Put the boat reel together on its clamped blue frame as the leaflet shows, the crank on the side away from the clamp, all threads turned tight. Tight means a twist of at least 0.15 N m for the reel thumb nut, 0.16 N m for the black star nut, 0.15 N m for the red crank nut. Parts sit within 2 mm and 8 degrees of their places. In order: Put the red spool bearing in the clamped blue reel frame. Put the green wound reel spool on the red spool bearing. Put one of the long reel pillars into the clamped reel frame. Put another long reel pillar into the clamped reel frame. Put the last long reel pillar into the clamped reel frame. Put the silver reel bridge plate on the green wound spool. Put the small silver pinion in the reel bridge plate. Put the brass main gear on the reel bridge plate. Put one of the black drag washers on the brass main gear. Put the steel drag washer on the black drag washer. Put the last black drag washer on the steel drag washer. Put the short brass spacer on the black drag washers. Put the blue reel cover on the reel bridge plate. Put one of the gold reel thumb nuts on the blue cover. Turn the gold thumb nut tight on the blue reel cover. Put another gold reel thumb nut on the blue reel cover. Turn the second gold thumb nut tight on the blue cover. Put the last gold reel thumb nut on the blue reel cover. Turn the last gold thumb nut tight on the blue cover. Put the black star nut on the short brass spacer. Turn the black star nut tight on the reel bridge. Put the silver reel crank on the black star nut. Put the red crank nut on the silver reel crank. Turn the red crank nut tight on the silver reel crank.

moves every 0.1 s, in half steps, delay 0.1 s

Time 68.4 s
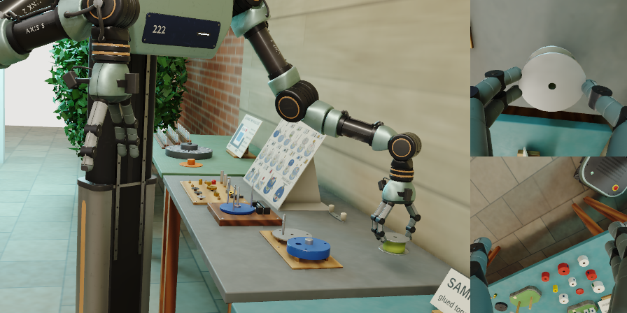C510 R451542474502600498523501597126t500425646i512574647m488574647e378506499 L608605600500600500595500533066t500546645i512463647m488462647e543526638

L398446483
L390440479
L387440479
L390440479
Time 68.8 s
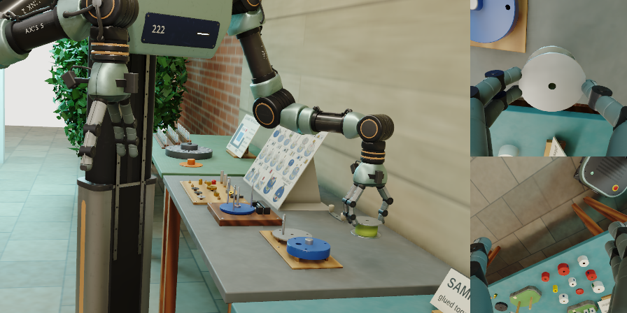C510 R451542474502600498523501597126t500425646i512574647m488574647e378506499 L587593596501600500595499533066t500546645i512463647m488462647e529533648

L406450484
L427460487
L458476493
hold
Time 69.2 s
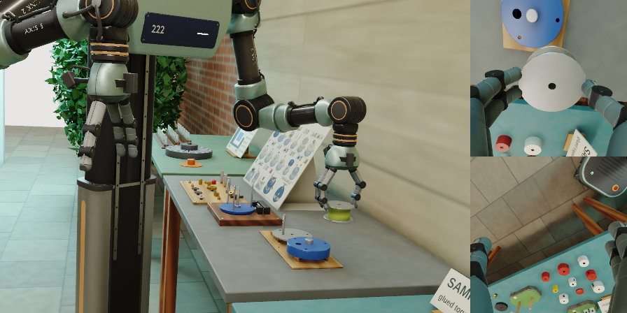C510 R451542474502600498523501597126t500425646i512574647m488574647e378506499 L569584593501600500595500533066t500546645i512463647m488462647e515537650

hold
hold
L500498503
B496501505
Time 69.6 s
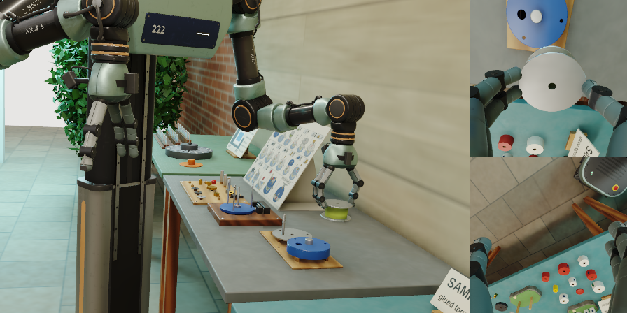C510 R451542474502600498523501597126t500425646i512574647m488574647e378506499 L569584593500600500595500533066t500546645i512463647m488462647e514537650

B488503516
B476505531
B464508545
B454509557
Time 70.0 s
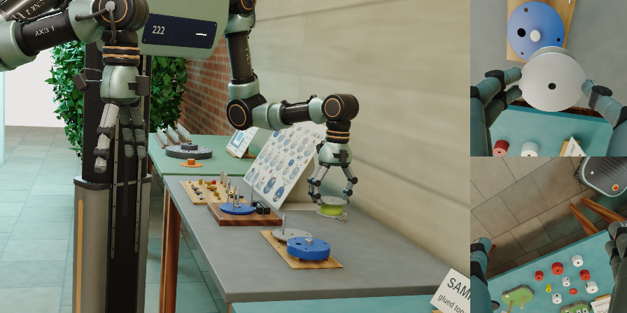C510 R456542478502600499517501599126t500425646i512574647m488574647e379506500 L566584605500600500592500538066t500546645i512463647m488462647e509537657

B447510566
B442511573
B439511577
B439511577
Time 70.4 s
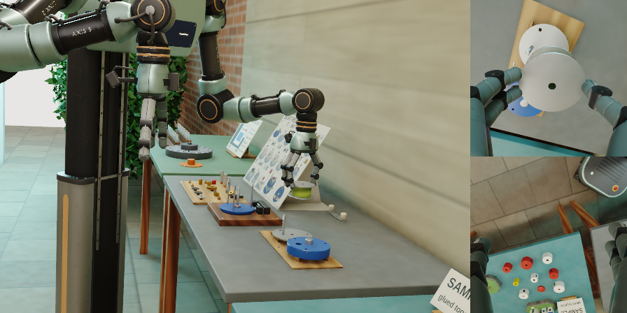C510 R466541503502600499497501600126t500425646i512574647m488574647e387505507 L549584648500600500583500556066t500546645i512463647m488462647e486537685

B443510572
B448509567
B454508559
B464507547
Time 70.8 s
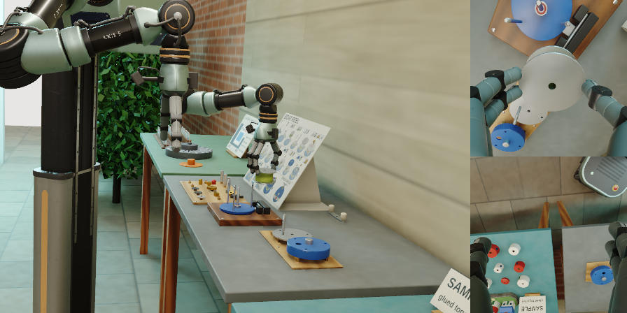C510 R472541528503600499477501597126t500425646i512574647m488574647e394506516 L524584686500600499570500571066t500546645i512463647m488462647e454537711

B474506533
B487503517
hold
hold
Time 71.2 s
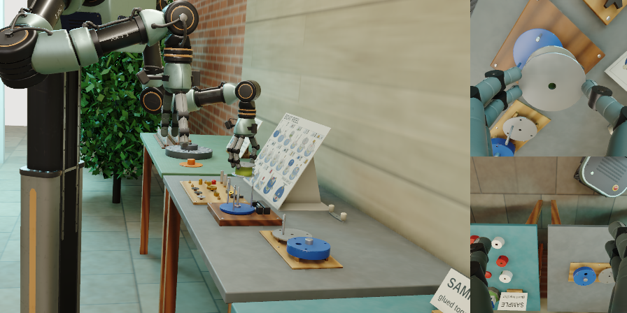C510 R472541538503600499469502595126t500425646i512574647m488574647e397507521 L511584701501600499564500577066t500546645i512463647m488462647e436537721

hold
hold
hold
hold
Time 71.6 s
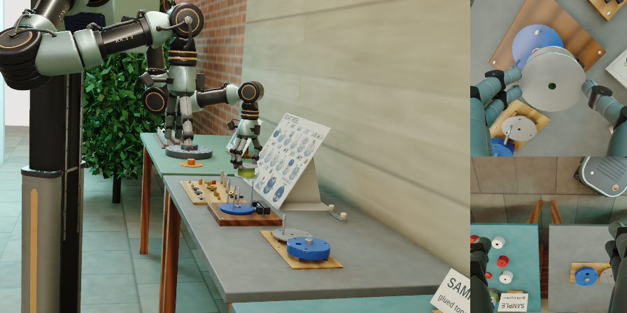C510 R474542536502600500470501595126t500425646i512574647m488574647e397506521 L513584699500600500564500577066t500546645i512463647m488462647e437537720

hold
hold
hold
L491502489500512500500
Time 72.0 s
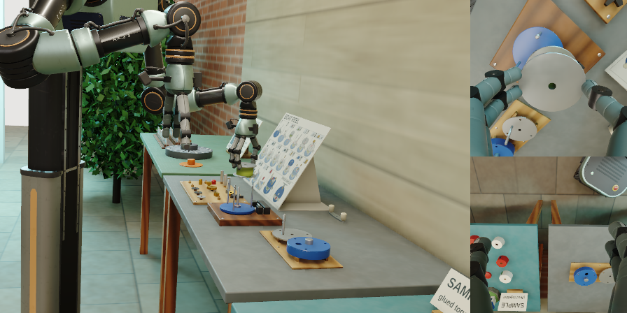C510 R473542537503600500469501595126t500425646i512574647m488574647e397506521 L512584700500600500564500577066t500546645i512463647m488462647e436537720

L479506481500522500500
L474506478500526500500
L477506478500524500500
R496498501 L487502487
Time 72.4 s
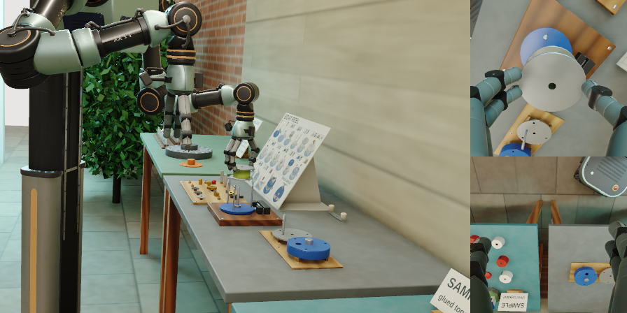C510 R473542537503600500470501595126t500425646i512574647m488574647e397506521 L509585696500600500575500567066t500546645i512463647m488462647e433538717

L495500497500506500500
hold
L498498501500500500500
hold
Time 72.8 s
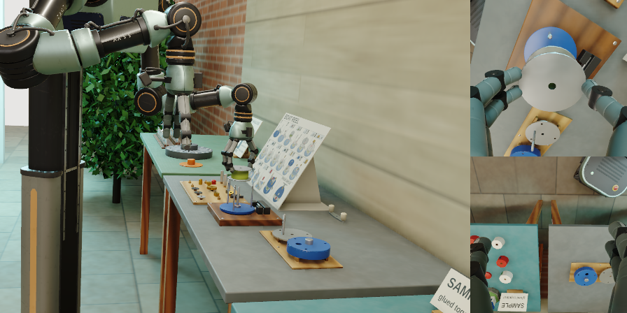C510 R473542537503600500470501595126t500425646i512574647m488574647e397506521 L508586694500600500578500563066t500546645i512463647m488462647e432539714

hold
L497510503
L497522503
L497528503499500498500
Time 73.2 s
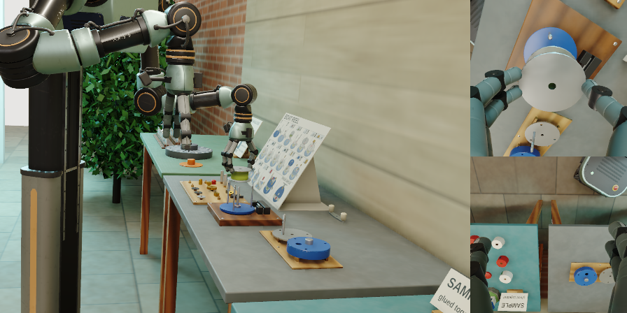C510 R473542537503600500470501595126t500425646i512574647m488574647e397506521 L508587695500600500577500563066t500546645i512463647m488462647e432539714

L498524501
L498520501500500497500
L498518501
L498530501
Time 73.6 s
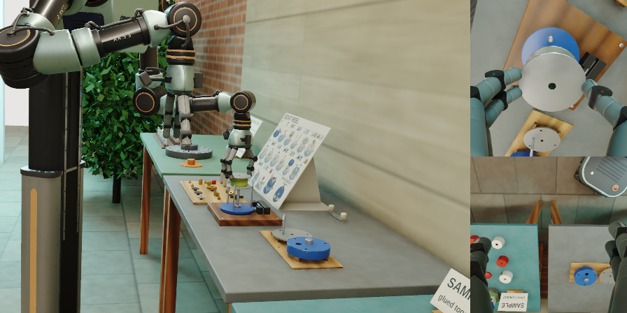C510 R473542537503600500470501595126t500425646i512574647m488574647e397506521 L508593695501600500577499563066t500546645i512463647m488462647e430539714

L498542501
L498552501
L498550501
L498544501
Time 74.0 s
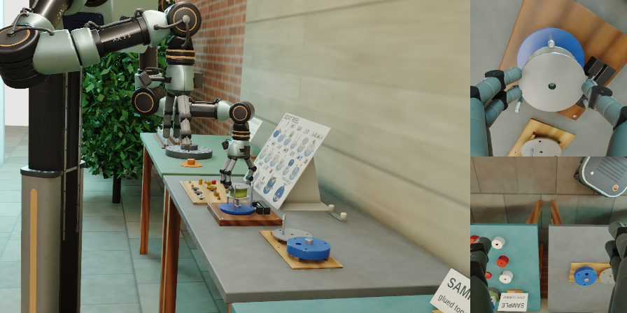C510 R473542537503600500470501595126t500425646i512574647m488574647e397506521 L508602695501600500577499563066t500546645i512463647m488462647e430539712

L498532501
L498516501
hold
hold
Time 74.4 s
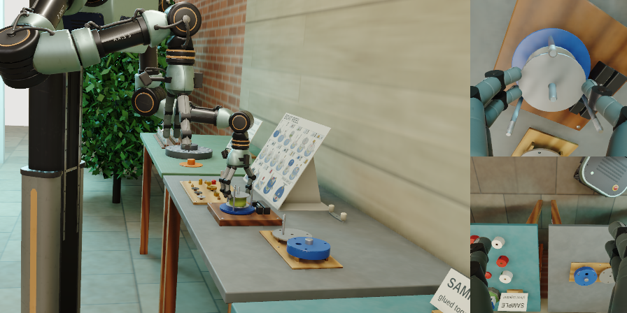C510 R473542537503600500470501595126t500425646i512574647m488574647e397506521 L508608694501600500577499563066t500546645i512463647m488462647e430539711

Lt500493500i500505499m500507499
Lt500498500i500502500m500502500
Lt500501500i500499500m500499500
Lt500502500i500498500m500498500
Lt500503500i500496500m500496500
Lt500504500i500495500m500495500
Lt500506500i500490500m500491500
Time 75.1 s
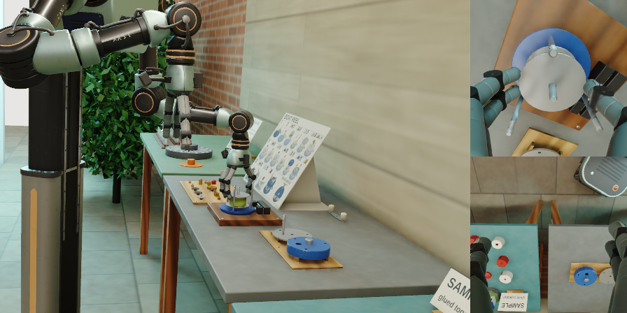C510 R473542537503600500470501595126t500425646i512574647m488574647e397506521 L508608694501600500577499563070t500548645i512461646m488461647e430539711

Lt500502500
Lt500499500
Lt500497500
hold
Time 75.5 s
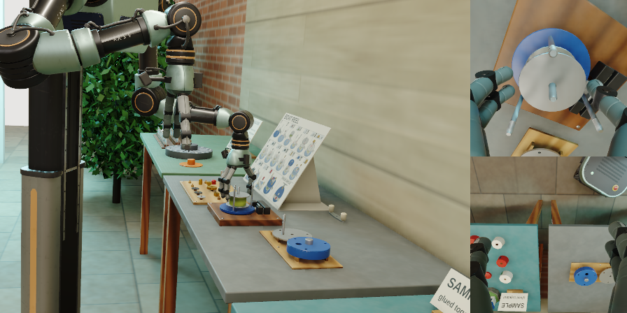C510 R473542537503600500470501595126t500425646i512574647m488574647e397506521 L508608694501600500577499563082t500551645i512452647m488452647e430539711

hold
L498474501
L498446504t500499500i500501500
L499424511m500501500
L495422522t500496500i500503500m500503500
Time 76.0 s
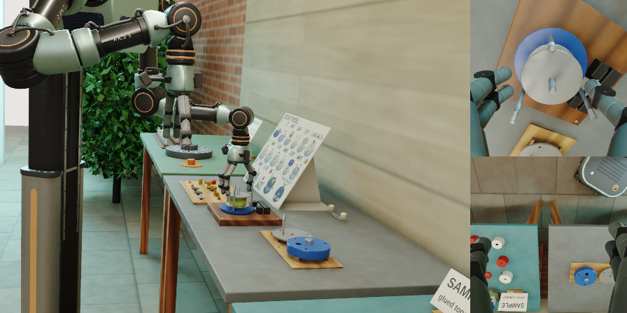C510 R473542537503600500470501595126t500425646i512574647m488574647e397506521 L508603695501600500577499563081t500550646i512452647m488452647e430539712

L493446539t500497500m500502500
L493478555i500503500m500502500
L494494565t500497500i500504500m500504500
L494498565i500505500m500505500
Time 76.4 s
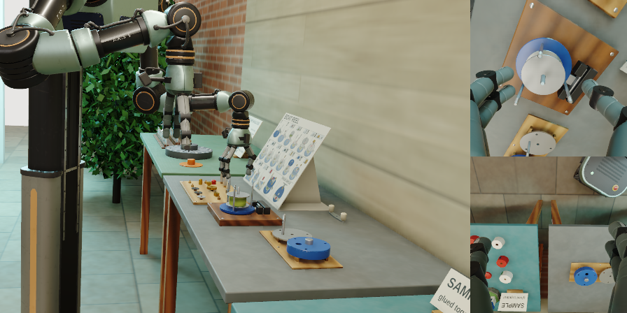C510 R473542537503600500469501595126t500425646i512574647m488574647e397506521 L507592702501600500577499563076t500547645i512454646m488454647e430537723

L494500565t500497500i500505500
L494502565t500496500i500505500m500505500
L492504563t500495500i500505500m500505500
L492506563t500495500i500505500m500505500
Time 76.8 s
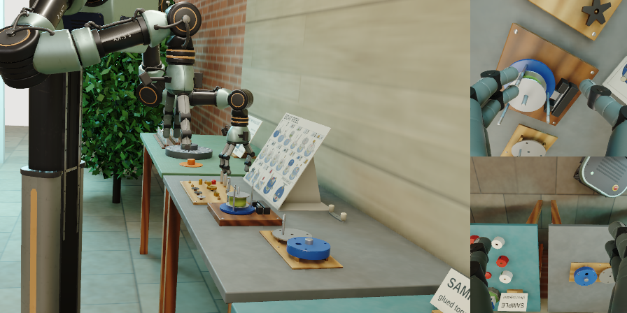C510 R473542537503600500470501595126t500425646i512574647m488574647e397506521 L506592715501600500577499563068t500544645i512459646m488458647e429531738

L494508565t500495500i500505500m500505500
L494510565t500495500i500505500m500505500
L492510563t500495500i500505500m500505500
L492510563t500495500i500505500m500505500
